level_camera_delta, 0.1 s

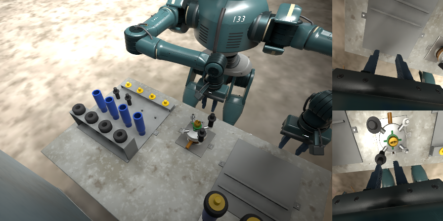R 143 607 513, 1 100 0, -88 0 48, 28. L 377 587 309, -1 100 -1, -86 0 51, 40. Base. Camera 1537, -4 77 64, 100 5 0

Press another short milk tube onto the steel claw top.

R455502524500500500503 L500500500 B500500500
